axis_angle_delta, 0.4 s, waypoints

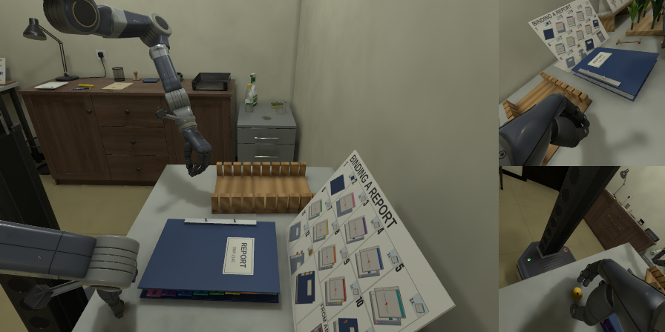R 263 -272 27, 0 0 -100, -50 87 0, 42, tips 15 19 124, 24 75 125, 6 75 125, -10 40 66, -21 39 60. L 370 144 98, -21 -21 -96, -85 52 7, 0, tips 15 -42 124, 22 -51 126, 4 -49 125, -12 -51 122, -28 -53 109. Base. Camera 519 -672 561, 4 88 -48, 100 -4 1

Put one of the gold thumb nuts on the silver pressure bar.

right position: 0.0 0.1 -1.3; rotation: 0.07 -0.95 0.32 0.1; gripper: 4.2; index: 0.0 0.0 0.0; middle: 0.1 0.0 0.0; ring: 0.0 0.0 0.0; little: 0.1 0.0 0.0
left position: 0.0 0.0 0.0; gripper: 0.0; thumb: 0.1 -0.3 0.0; index: 0.0 0.2 -0.1; middle: 0.0 0.0 0.0; little: 0.0 0.0 0.0
base: 0.0 0.0 0.0
